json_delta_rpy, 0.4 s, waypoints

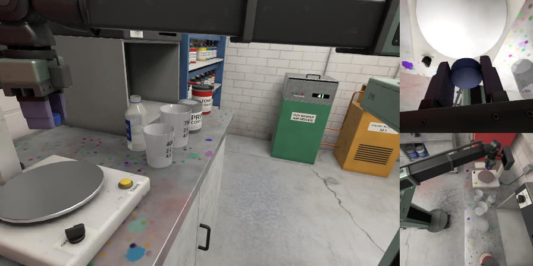R 806 349 203, -1 0 -100, 42 -91 0, 37. Base. Camera 441 618 343, 25 -88 -40, -95 -29 5

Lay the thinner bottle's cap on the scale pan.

{"arm": {"position": {"x": 0.0, "y": 0.1, "z": -77.2}, "grip": 0.00}, "base": {"forward": 0.1, "left": 0.0, "turn_left": 0.0}}
